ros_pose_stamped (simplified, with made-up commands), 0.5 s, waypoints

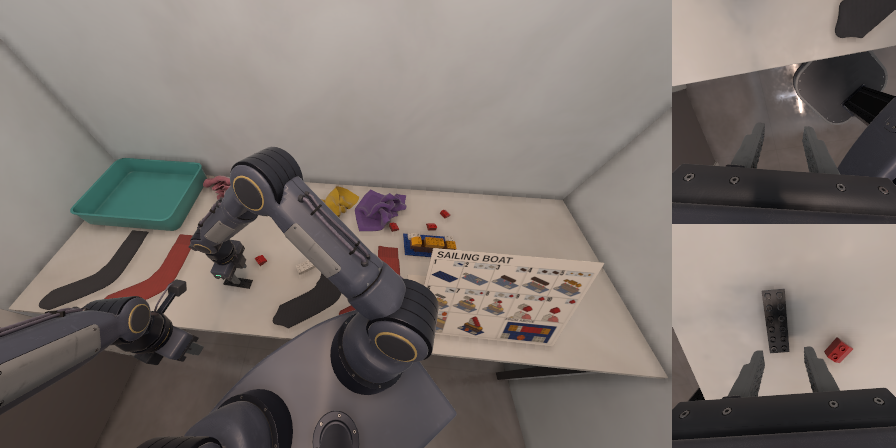R 478 55 72, -1 -1 -100, 75 -66 0, 46. L 293 199 201, 0 0 -100, -80 -60 0, 44. Base. Head -33 55. Camera 34 -38 811, 49 -31 -82, -54 -84 0
right_pose: {position: {x: 0.4779, y: 0.0547, z: 0.0723}, orientation: {x: 0.911, y: 0.412, z: -0.005, w: 0.000}}
right_gripper: {position: 0.0456}
left_pose: {position: {x: 0.2933, y: 0.1993, z: 0.2011}, orientation: {x: -0.896, y: 0.445, z: 0.000, w: 0.000}}
left_gripper: {position: 0.0439}
base: {forward: 0.0000, left: 0.0000, turn_left: 0.000}
head: {pan: -0.568, tilt: 0.954}

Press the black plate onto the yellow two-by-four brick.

right_pose: {position: {x: 0.4876, y: 0.0806, z: 0.0497}, orientation: {x: 0.913, y: 0.407, z: 0.000, w: 0.001}}
left_pose: {position: {x: 0.2932, y: 0.1993, z: 0.2010}, orientation: {x: -0.896, y: 0.445, z: 0.000, w: 0.000}}
base: {forward: 0.0000, left: -0.0001, turn_left: 0.000}
head: {pan: -0.567, tilt: 0.954}
